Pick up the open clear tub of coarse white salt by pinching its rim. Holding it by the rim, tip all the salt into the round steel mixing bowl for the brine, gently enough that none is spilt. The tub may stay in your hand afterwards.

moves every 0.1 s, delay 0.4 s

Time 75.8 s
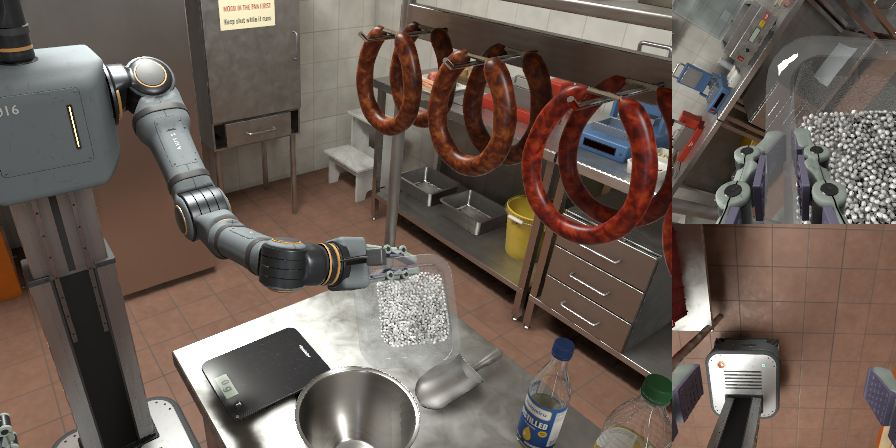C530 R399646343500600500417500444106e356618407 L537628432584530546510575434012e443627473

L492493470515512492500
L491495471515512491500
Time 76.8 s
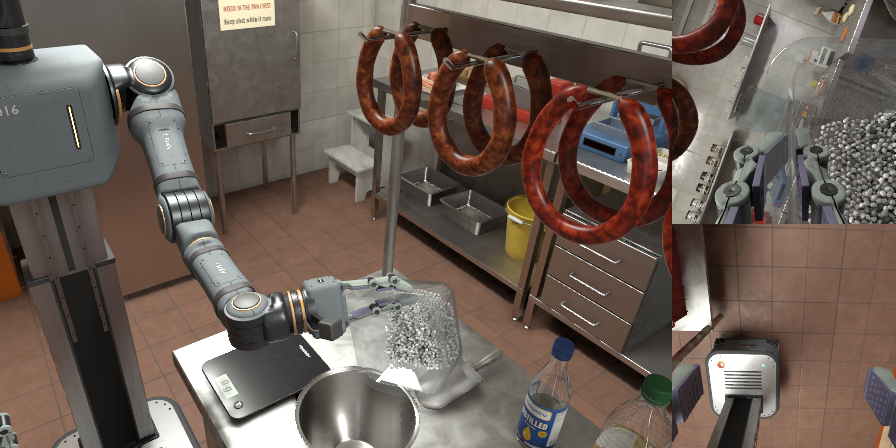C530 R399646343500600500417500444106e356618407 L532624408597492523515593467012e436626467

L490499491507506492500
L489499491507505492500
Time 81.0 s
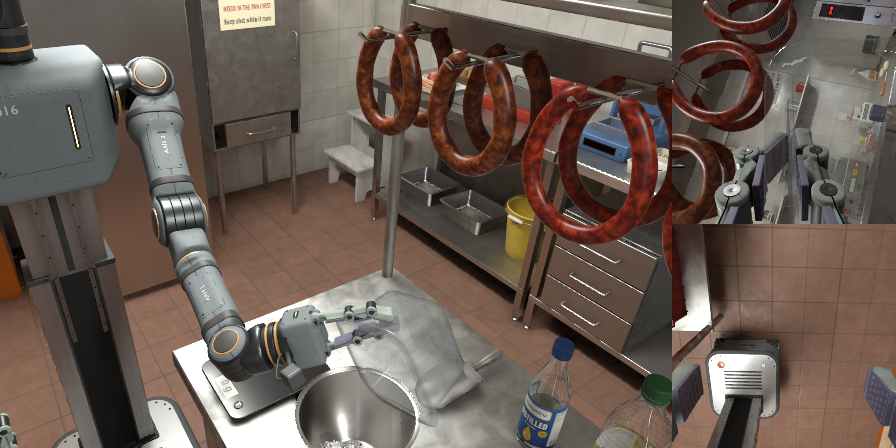C530 R399646343500600500417500444106e356618407 L526626398596471503529594483012e434628468

L507499545479484512500
L506503545478484511500
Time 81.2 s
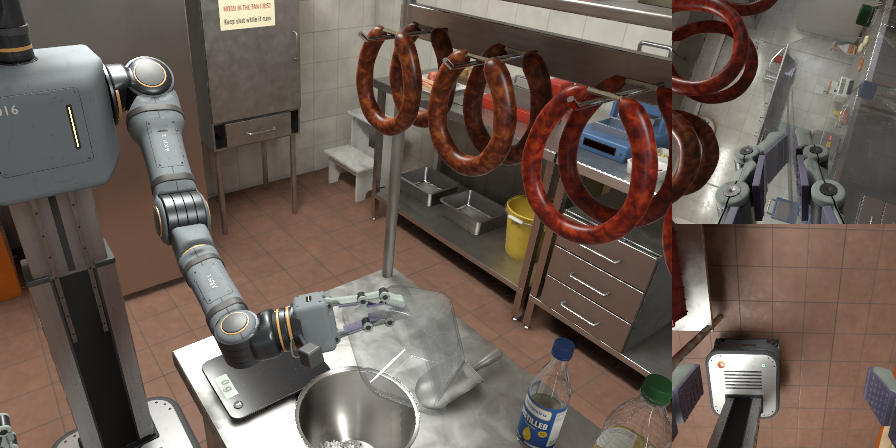C530 R399646343500600500417500444106e356618407 L529625402597480512522595477012e435627467

L505507546478484509500
L503511546477484508500
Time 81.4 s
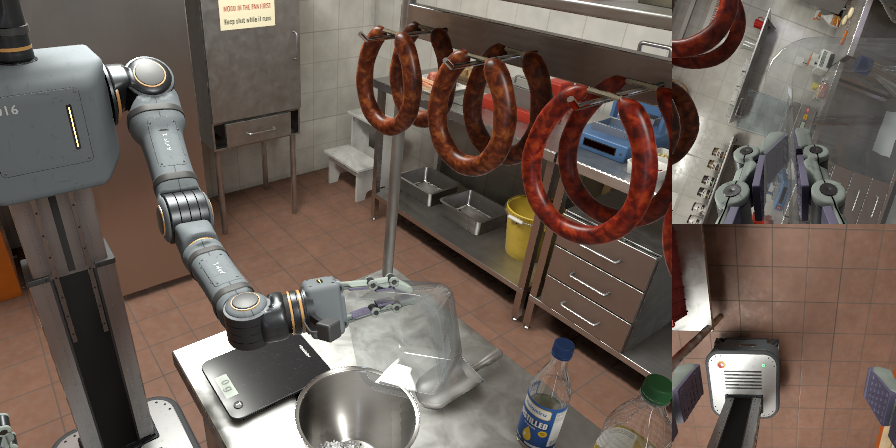C530 R399646343500600500417500444106e356618407 L533624411597496526513592464012e437626468

L501515545476484508500
L499518544476484507500
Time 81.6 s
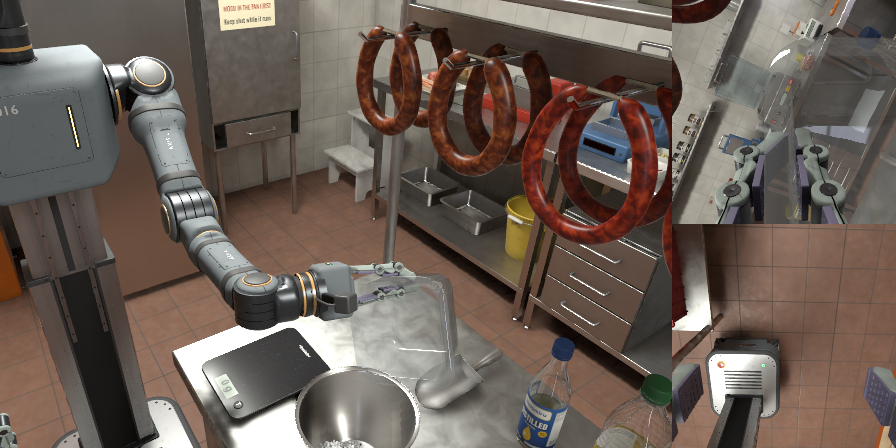C530 R399646343500600500417500444106e356618407 L534624418593509535509588453012e439626469

L497521544476484505500
L495524543476484504500
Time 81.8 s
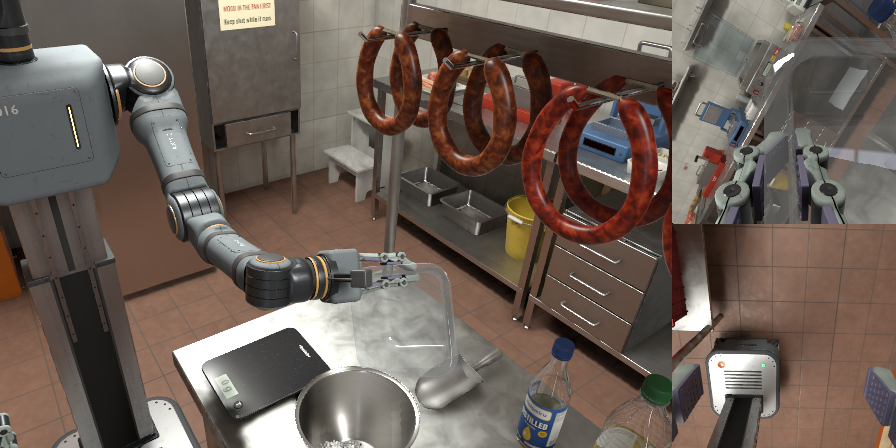C530 R399646343500600500417500444106e356618407 L536625426589520542509581442012e441627471

L493525540477484503500
L492524535479485502500
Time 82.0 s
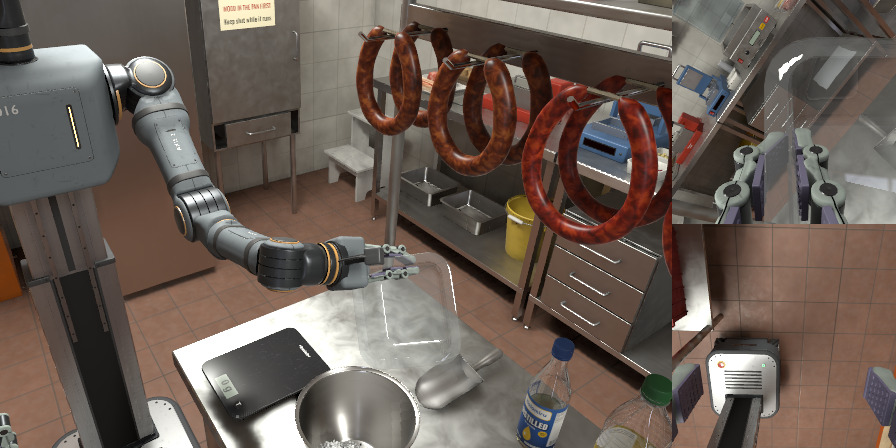C530 R399646343500600500417500444106e356618407 L536628434583532546510572431012e444629474

L492520528483488501500
L493515520488491500500
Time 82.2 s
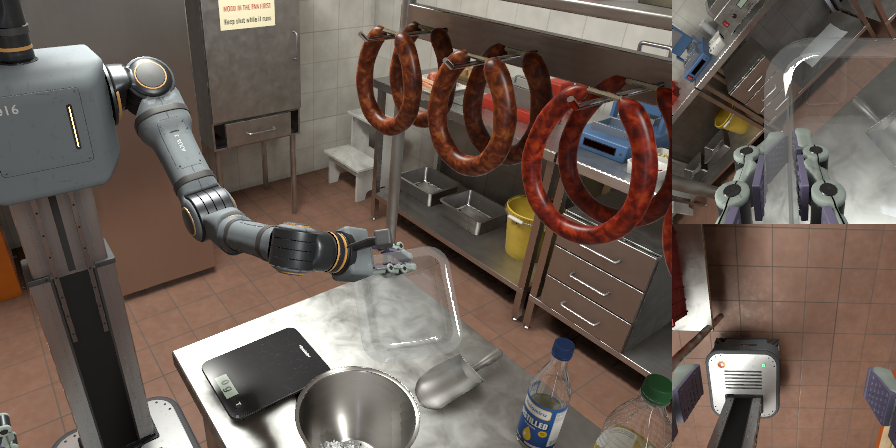C530 R399646343500600500417500444106e356618407 L536633442577543548515561422012e446631478

L495507512493495500500
hold
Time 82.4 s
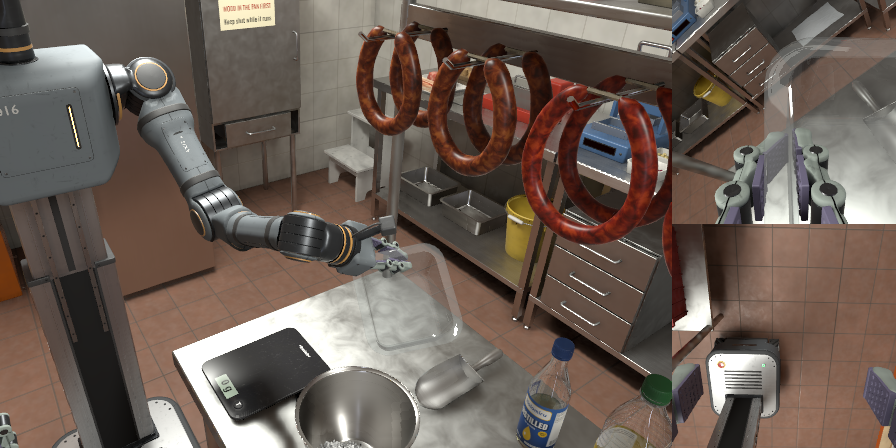C530 R399646343500600500417500444106e356618407 L536638449571552548521549415012e448634484

hold
L498498500
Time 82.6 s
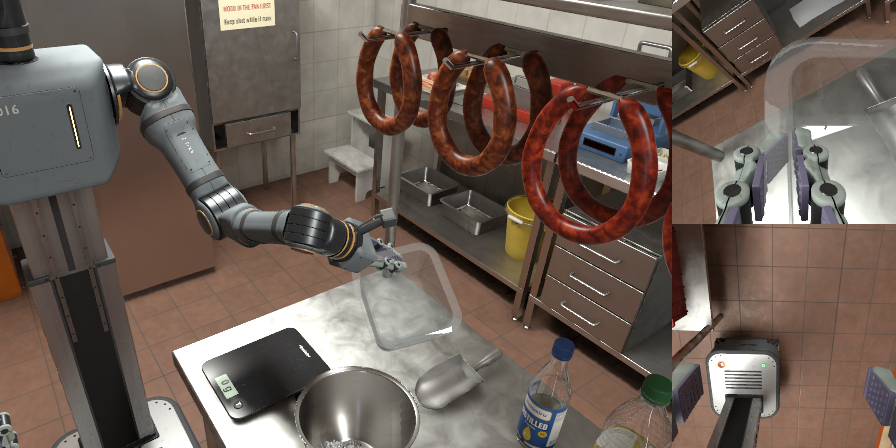C530 R399646343500600500417500444106e356618407 L534642455566558547528539412012e450637489

hold
L498498501499500500500
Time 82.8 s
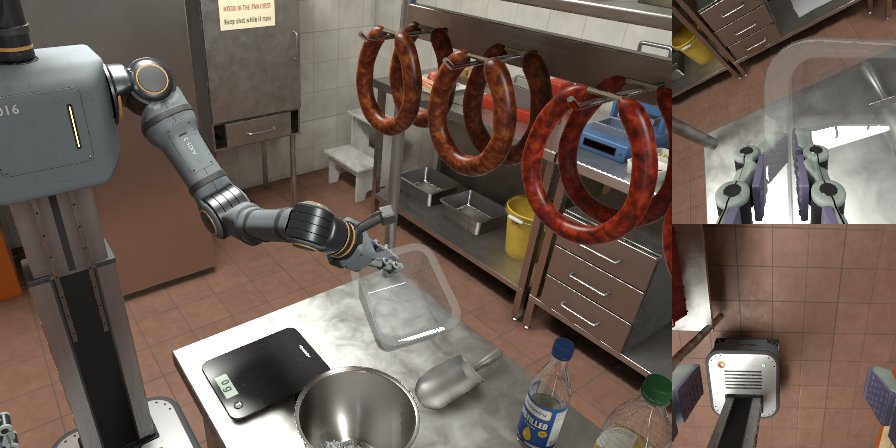C530 R399646343500600500417500444106e356617407 L534644458564561546531535412012e450638492

hold
hold
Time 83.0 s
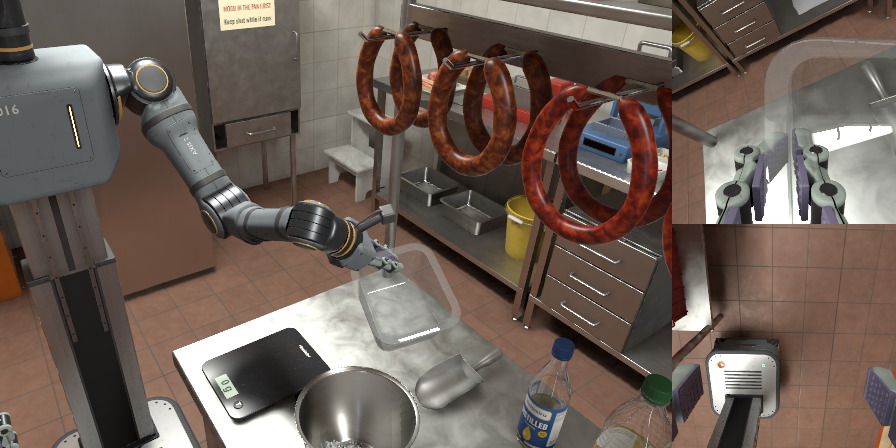C530 R399646343500600500417500444106e356617407 L534645458564561546531534411012e450638492

hold
hold
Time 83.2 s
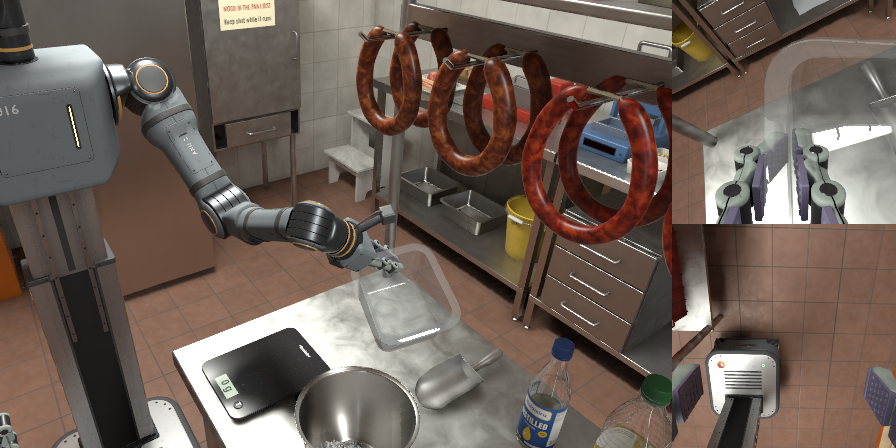C530 R399646343500600500417500444106e356617407 L534645458564561546532534411012e450638492

hold
hold
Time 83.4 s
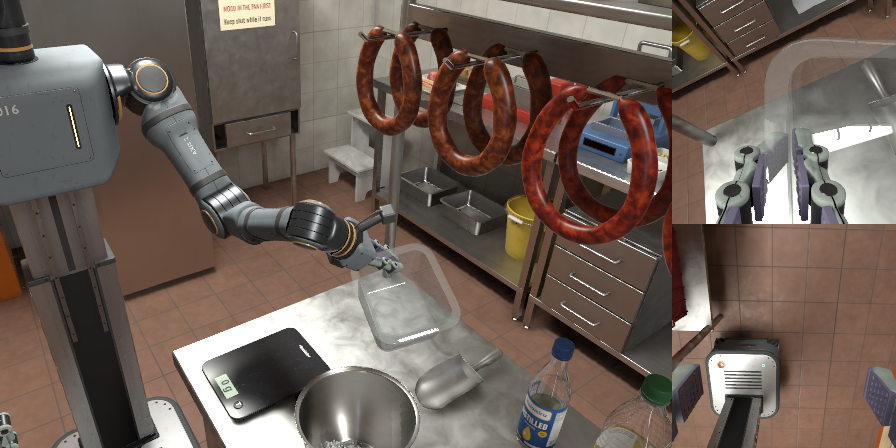C530 R399646343500600500417500444106e356618407 L534645458564562546531534411012e450638493

hold
hold
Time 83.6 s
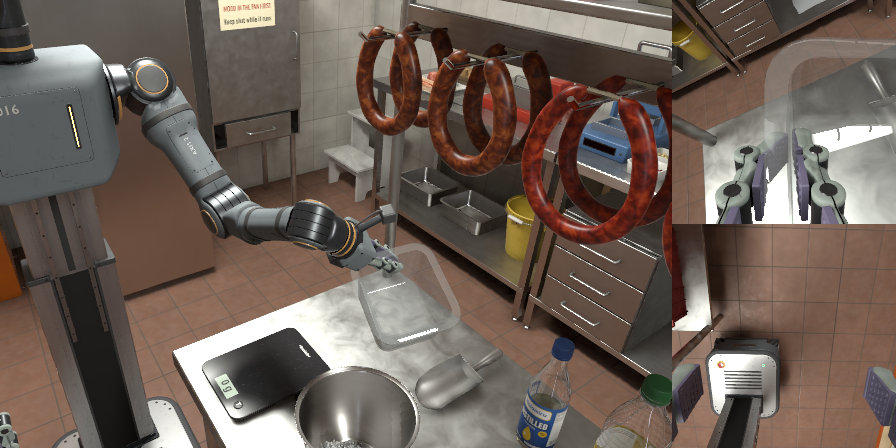C530 R399646343500600500417500444106e356618407 L534645458564562546531534411012e450638493

hold
hold
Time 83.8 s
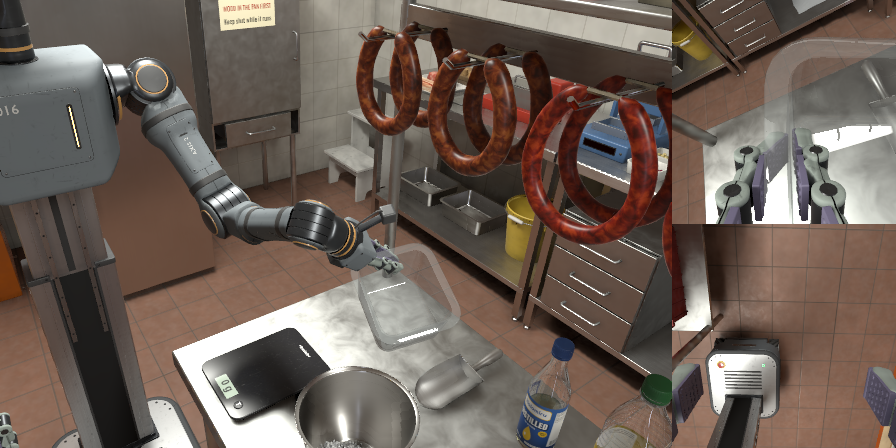C530 R399646343500600500417500444106e356618407 L534645458564562546531534411012e450638493

hold
hold
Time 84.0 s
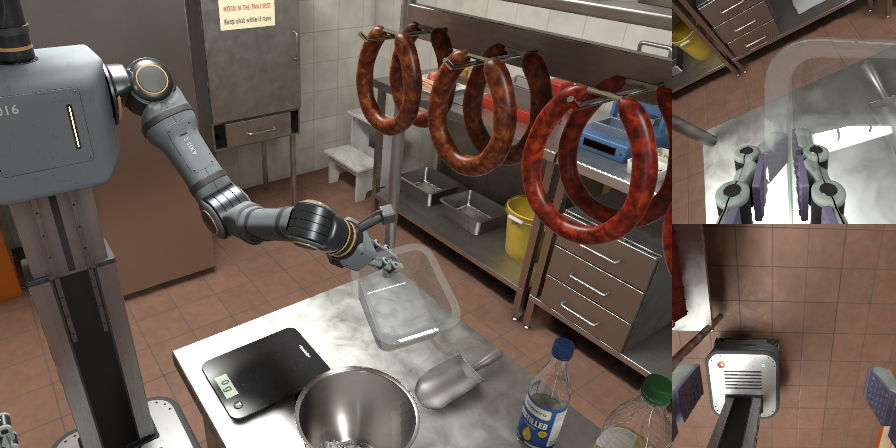C530 R399646343500600500417500444106e356618407 L534645458564562546531534411012e450638493

done
